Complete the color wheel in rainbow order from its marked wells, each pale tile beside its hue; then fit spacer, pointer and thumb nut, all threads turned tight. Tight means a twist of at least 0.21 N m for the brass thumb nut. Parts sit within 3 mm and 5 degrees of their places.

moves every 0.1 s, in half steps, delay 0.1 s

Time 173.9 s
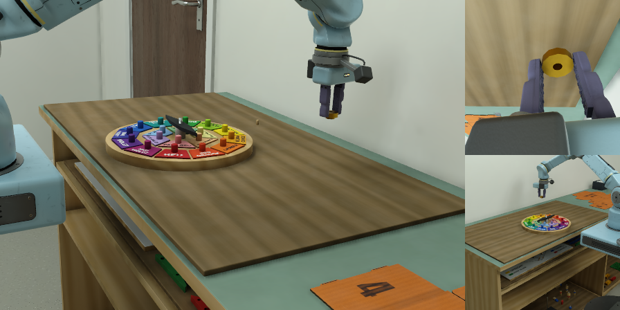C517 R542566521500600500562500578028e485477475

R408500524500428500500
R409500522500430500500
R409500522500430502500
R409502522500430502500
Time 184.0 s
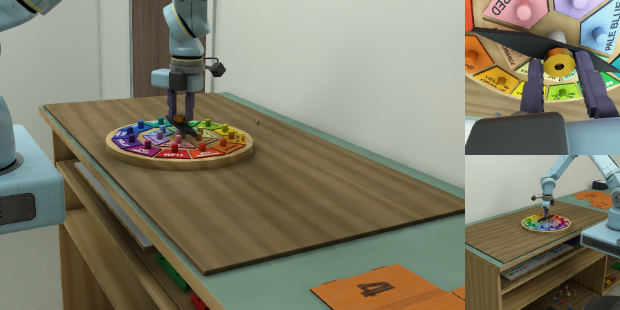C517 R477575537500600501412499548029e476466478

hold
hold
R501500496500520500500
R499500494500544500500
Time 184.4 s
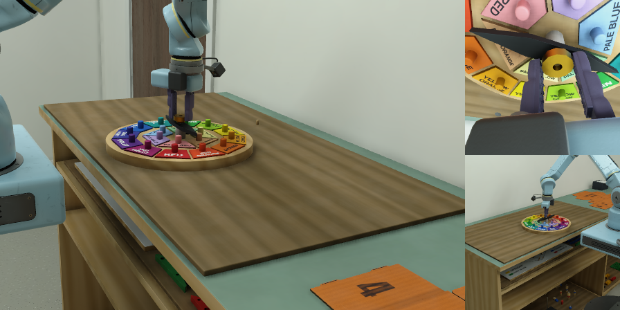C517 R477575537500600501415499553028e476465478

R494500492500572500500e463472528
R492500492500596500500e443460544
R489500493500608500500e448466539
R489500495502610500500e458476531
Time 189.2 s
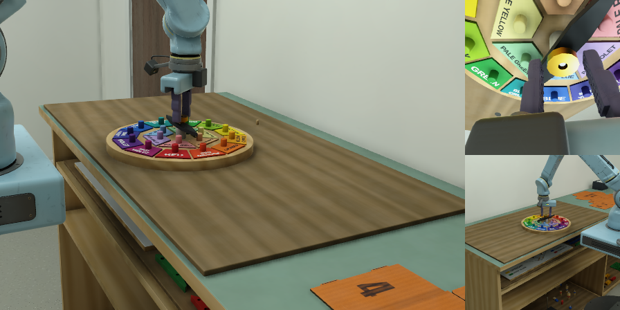C517 R476575543500600501478501402038e437458515

R480500497500380498500
R481500492498382498500
R482500490498380498500
R487500487498382500500
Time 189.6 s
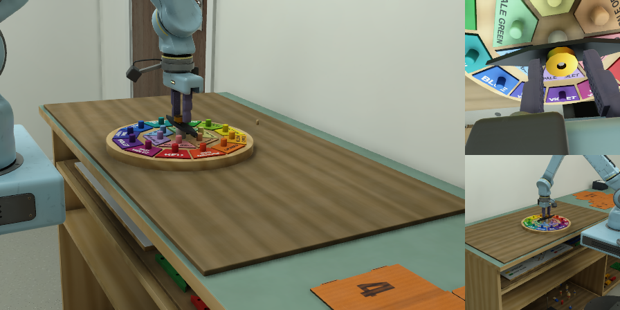C517 R471575542501600501571500430038e443455507

R490500481498380500500
R494500482498380500500
R498500481500380500500
R503500480500380500500
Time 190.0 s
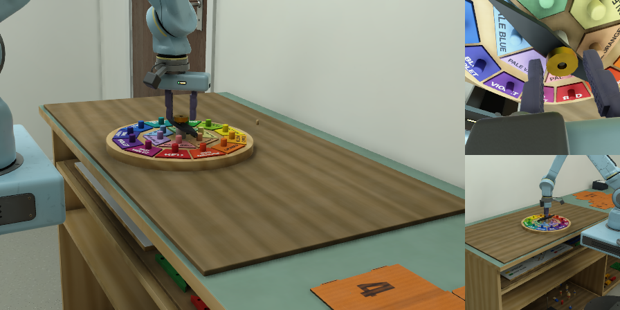C517 R470575539500600500600500501038e448454501

R508500481498380500500
R510502484498382498500
R513502487500382500500
R517500489500384500500
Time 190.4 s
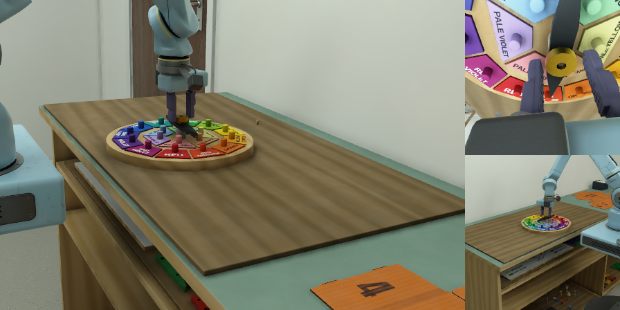C517 R472575535500600501553499585038e459455491

R520500494498386500500
R517500498498388500500
R518502500500390500500
R518502504500392500500e548530462
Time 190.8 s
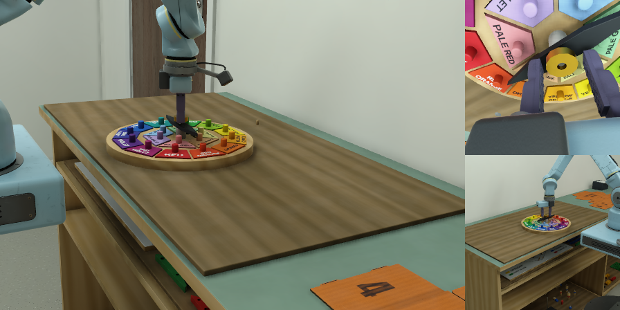C517 R476575534500600501471499596038e467459484

R515502507498394500500e565548447
R512500509498406500500e560548454
R508498510500426500496e534530475
R500500510500456500500e512512494
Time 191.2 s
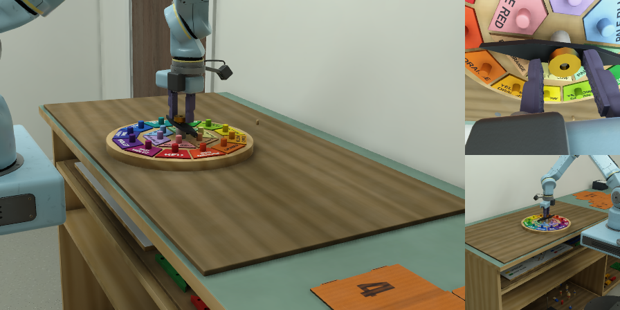C517 R478575536500600501417500555038e478468476

R497502505500482500462e502504502
hold
hold
hold
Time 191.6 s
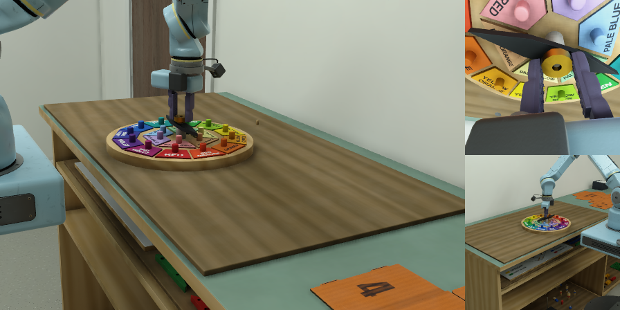C517 R477575537500600501412499548027e478468476

hold
R501500496500520500500
R499500494500544500500
R496500491500572500500e468470523
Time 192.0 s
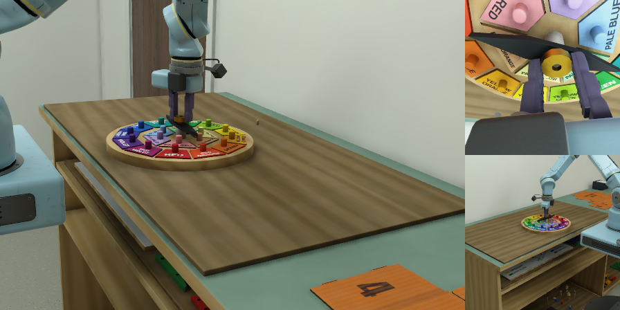C517 R477575537500600501417500556027e478468476

R492500490500596500500e437450549
R490498491500608500500e435452551
R487498493502612500500e448468537
R486498497502614500500
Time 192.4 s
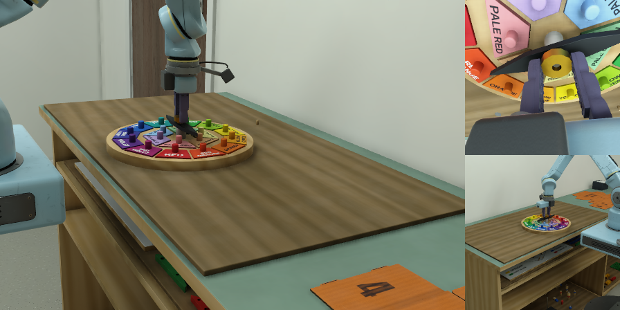C517 R475576535500600500483500599027e466459486

R486498499502614500500
R487498503502616500500
R486498507502620500500
R488498509502622500500
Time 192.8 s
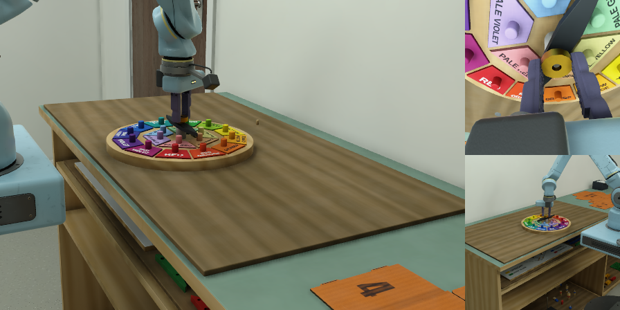C517 R472576536500600500563500578027e458456493

R491498512502622500500
R493498513504622501500
R496498516504622501500
R500498516502622500500
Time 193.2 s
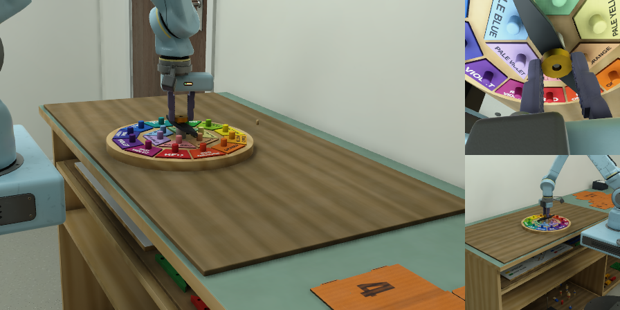C517 R471576538500600501600500499027e451455500

R505498515502622500500
R507496514502620500500
R509496512502620500500
R512496511502622500500
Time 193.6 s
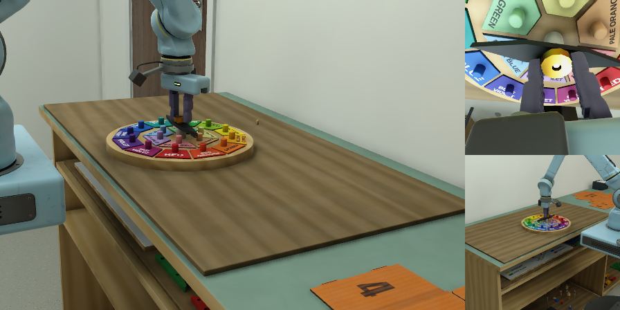C517 R472576541500600500561500421027e444455507

R515496507502620500500
R516496504502618500500
R516496500504618501500
R515496497504620501500
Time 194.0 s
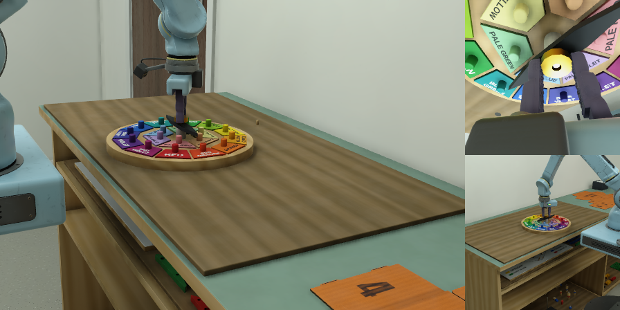C517 R475576542500600500476500403027e438457514

R514498493502620500500
R512498491502618500500
R509498488502620500500
R505498487502620500500
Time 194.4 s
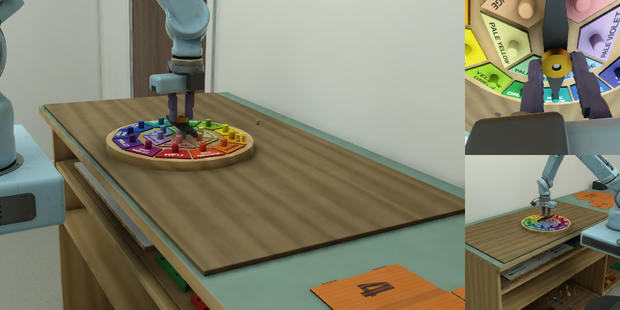C517 R478576540500600500409500458027e431460520

R504498484502620500500
R499498485502612500500
R499498487502590500500
R498498491500562500500
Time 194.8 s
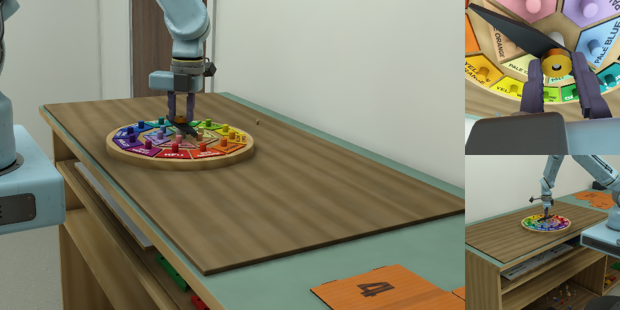C517 R478576537501600501405500531027e426463525

R499496496500530500500
hold
hold
R500496498500500500511
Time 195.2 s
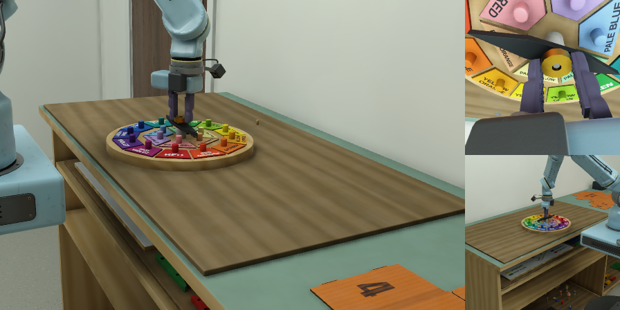C517 R478576537501600501413500549027e423464528

hold
hold
hold
R500502502500492500500
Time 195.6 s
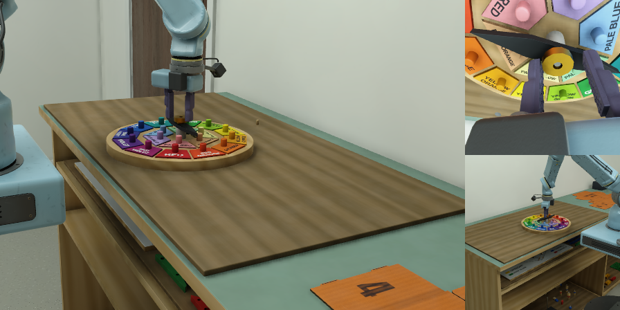C517 R478575537501600501413500549038e423464527

R505502503500470500500
R509500506500442500500
R509500512500410500500
R504500517500390500500
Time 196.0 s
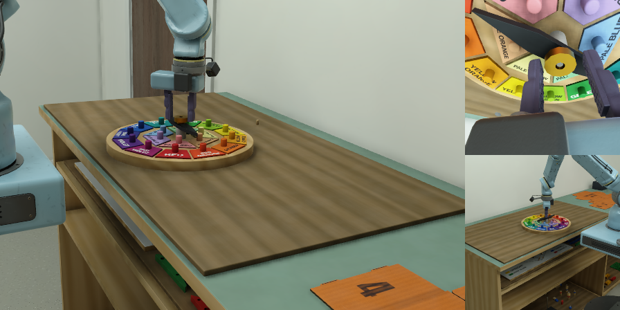C517 R479576538500600501400500509038e427462524

R500500518498384500500
R494498517498382498500
R490500516500380498500
R487500513500382500500
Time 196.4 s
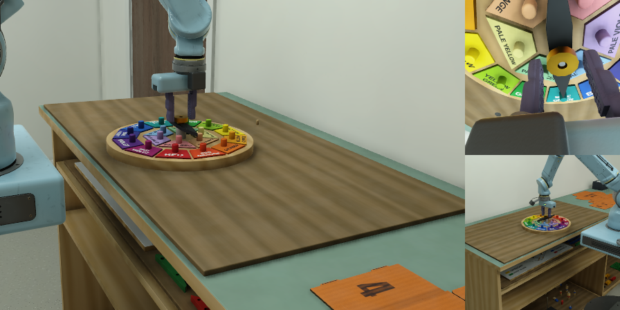C517 R478576542501600501422501437038e433460519

R485500511498380500500
R482500506498382498500
R481500502498382500500
R480500497498382500500
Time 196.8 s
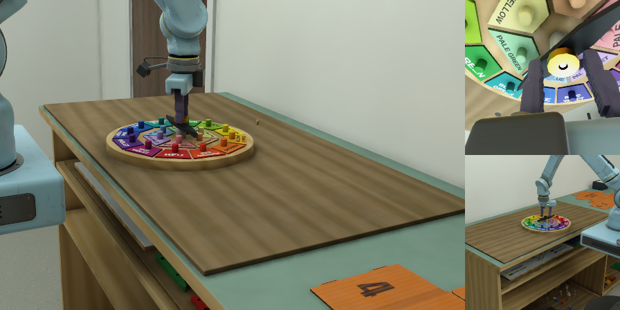C517 R474576543500600501512501401038e440457512

R481500494500382500500
R484500488500382500500
R487500485498382498500
R489500483498380498500
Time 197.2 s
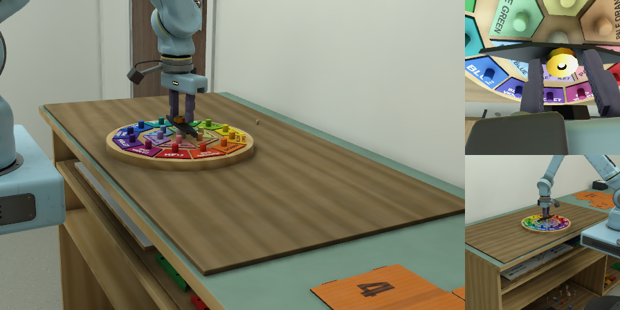C517 R471576541500600501585500448038e446455505

R494500482498380500500
R498500481498382500500
R503500480500382500500
R506500481500382500500
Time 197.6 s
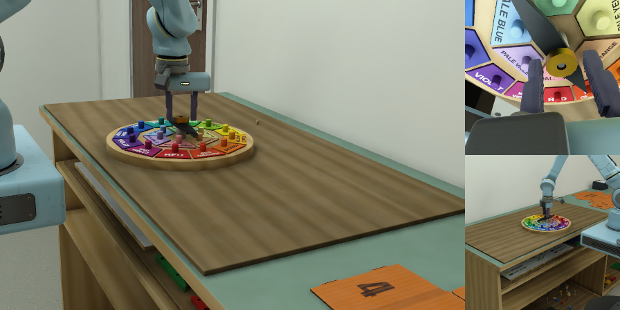C517 R470575538500600500597499524038e451454499

R510502482498382500500
R513502487498380498500
R517500489500384500500
R518500494500386500500
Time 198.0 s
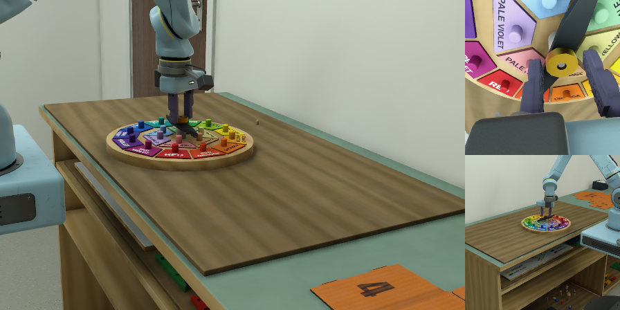C517 R473576534500600501533499594038e461456489

R519500498498388500500
R516502502498390500500e551530458
R516502504498390500500e574550439
R517500506500392500500e586568429
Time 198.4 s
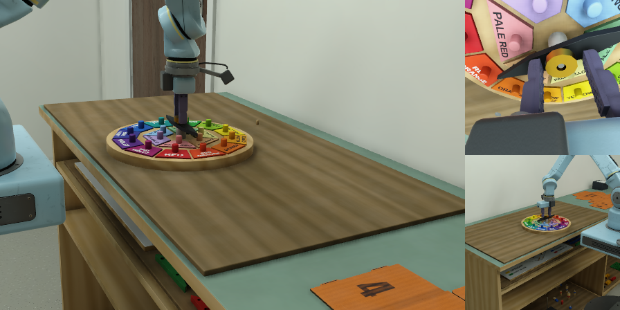C517 R476576534500600500452500588038e473463479

R514500511500406500500e570564444
R508500512500428500496e536538476
R500500510500456500500e511514496
R497500503500484500462e502502502
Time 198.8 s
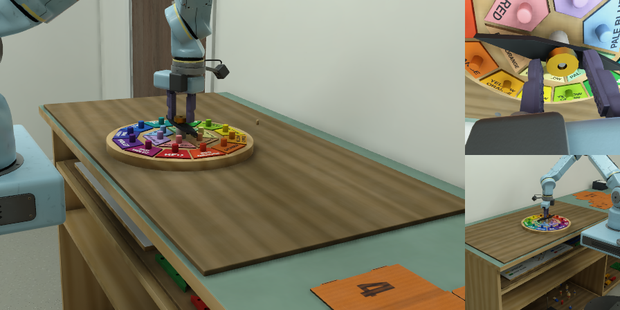C517 R478575536500600501414500551035e482472472

R498500502
hold
hold
R502500498500504500500
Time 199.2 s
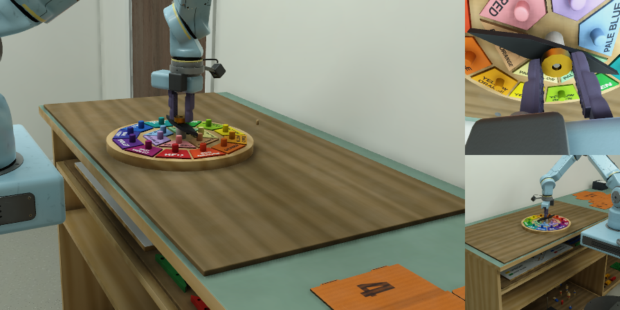C517 R477575537500600501412499548027e483473473

R501500496500522500500
R497500493500546500500
R494502490500574500500e466464525
R490502490500598500500e433438552
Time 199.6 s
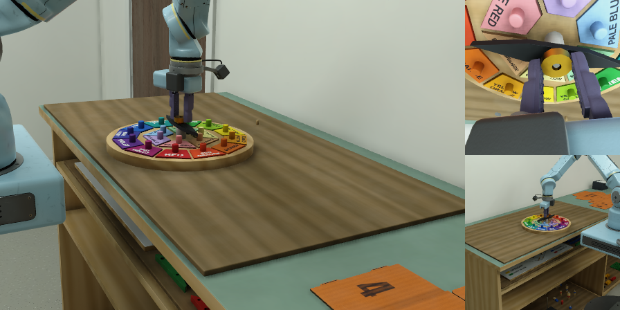C517 R477576536500600501432499573027e479469475

R488500491500610500500e414432569
R487500495500612500500e424450561
R486500497500612500500e447468545
R485500501502614500500e457478535
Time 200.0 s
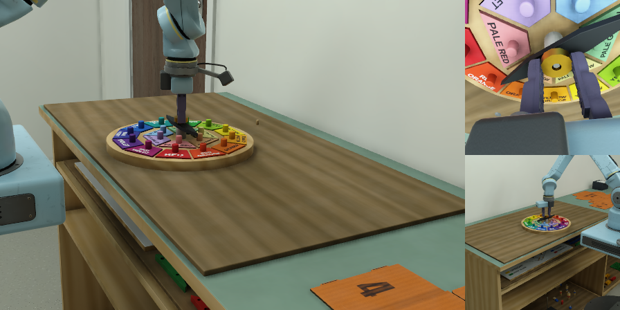C517 R474576535500600501506499600027e465459487

R487500503502616500500
R486500507502618500500
R490498510502618500500
R491498512502620500500
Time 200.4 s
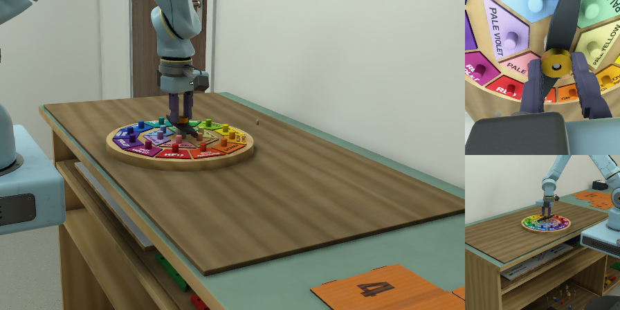C517 R472576536501600500580499560027e457456494

R494498515502620500500
R496498516502618500500
R500498516504616501500
R505498515504616501500
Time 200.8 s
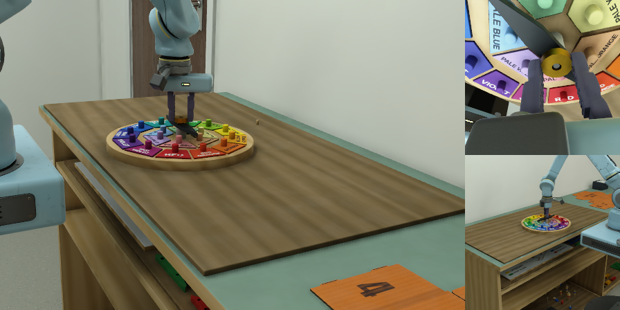C517 R471576539500600500599500488027e451455500

R507498516502618500500
R509498512502616500500
R512498511502618500500
R514498509502618500500
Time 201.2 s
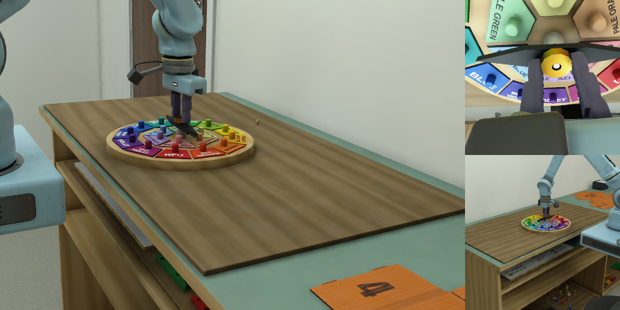C517 R473576541500600500554500416027e445455506

R515498506504616501500
R516498502504616501500
R516498500502616500500
R515498495502616500500
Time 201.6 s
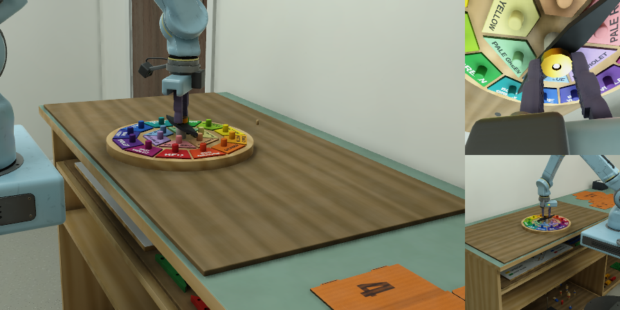C517 R476576542500600500459500409027e438458514

R514498493502616500500
R510498490502616500500
R509498488502618500500
R505498487502618500500
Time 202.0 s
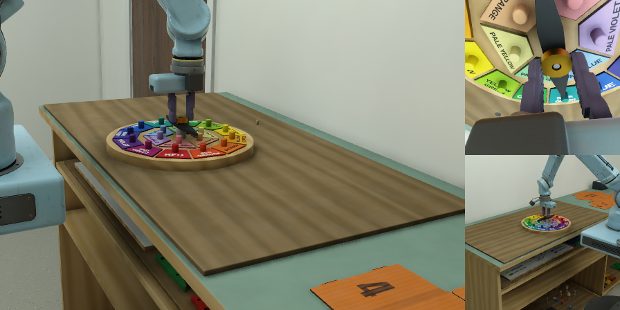C517 R478576539500600500404500472027e431460520

R501498486502618500500
R499498487502616500500
R496498489502604500500
R495498493500580500500
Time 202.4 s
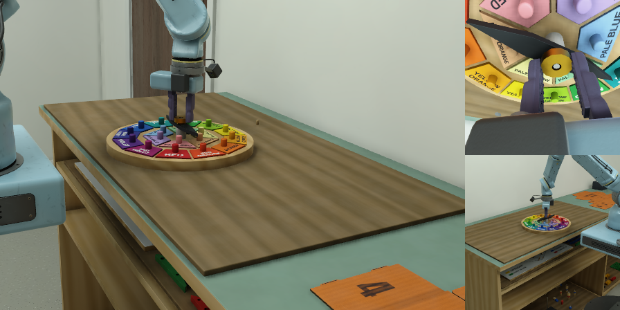C517 R477576537500600501415500553027e424464527

R495498495500558500500
R497498497500540500500
R497498497502532500500
R497498497502530500500
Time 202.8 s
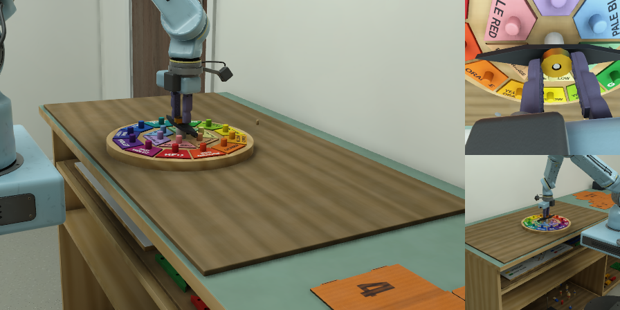C517 R477576536500600501438500578027e420466530

R497498497500532500500
R497498497500532500500
R496498499500532500500
R496498499500532500500
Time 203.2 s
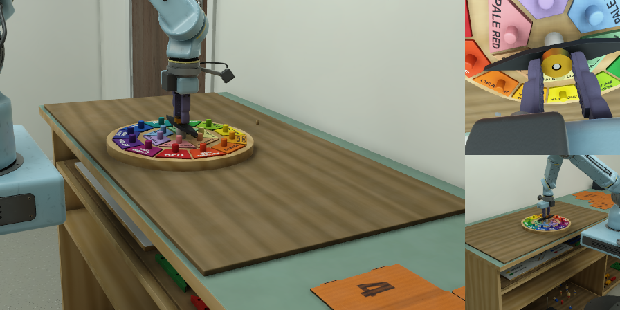C517 R476576535501600501453500588027e418468532

R496498499502526500500
R496498499502516500500
hold
R498498500500504502500
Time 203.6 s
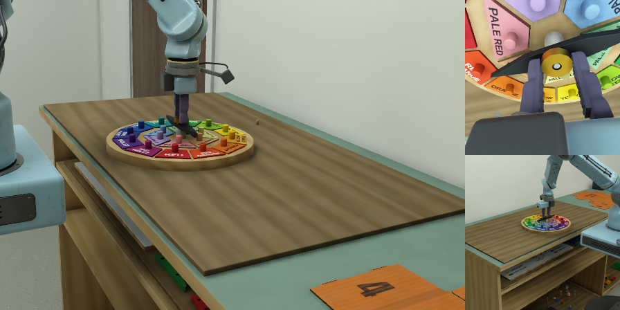C517 R476576535501600501465500594027e416469533

hold
hold
R498498500500502500513
hold
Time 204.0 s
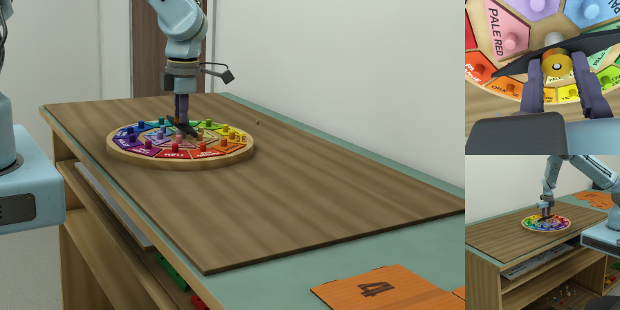C517 R476576535501600501466500594028e416469533

hold
R500500502
R500492500
R500478498
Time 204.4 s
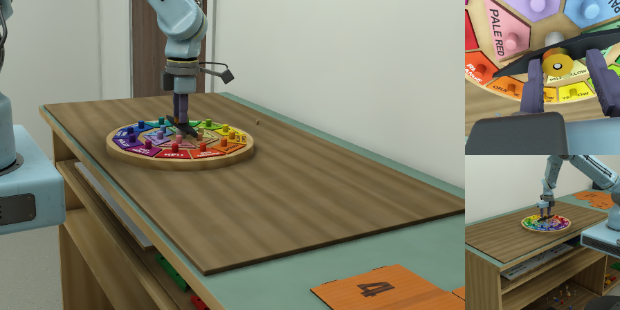C517 R476575535501600501466500594041e416469533

R501460496500500500531
R499444496
R492434490
R480428479
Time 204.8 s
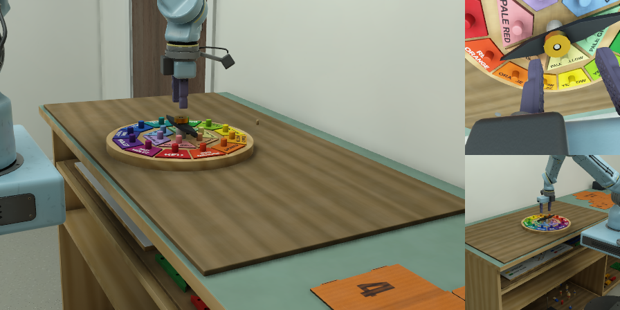C517 R475564534501600501466500594062e412462528

R472434471
R468442468
R472454469500500502500
R479466477
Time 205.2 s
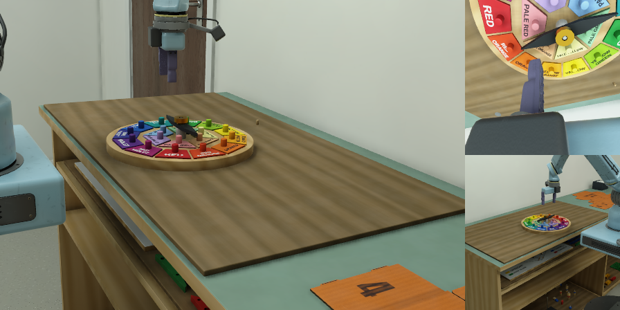C517 R470552528501600501466499594072e405454520

R489480487
R493492494
R498498498
hold
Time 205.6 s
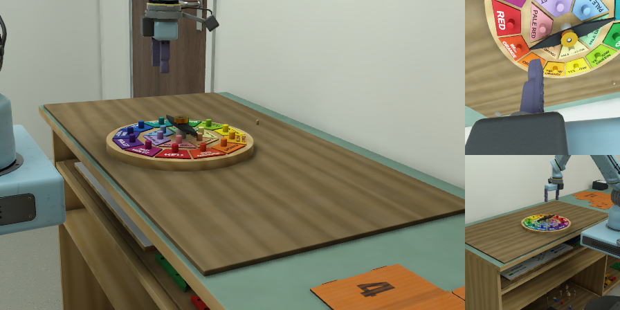C517 R467548525500600501466499594072e402449515

hold
hold
hold
hold
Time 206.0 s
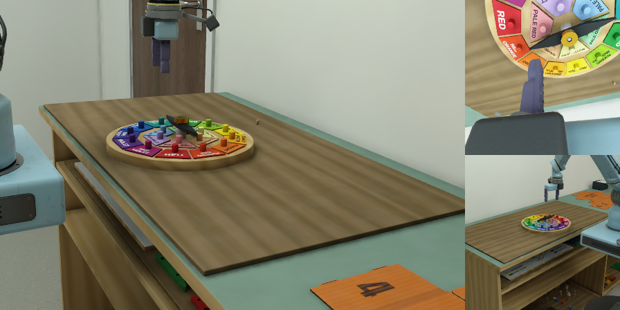C517 R467548525500600501466499594072e402449515

hold
hold
hold
hold
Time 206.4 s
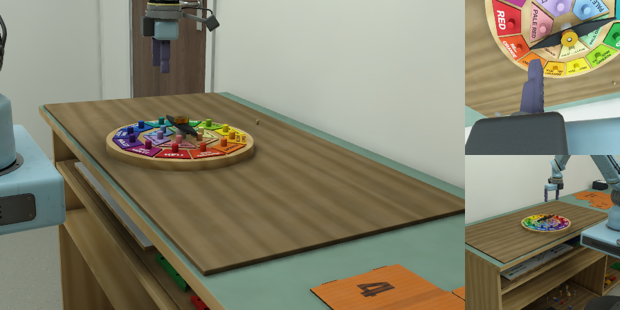C517 R467548525500600501466499594072e402449515

done
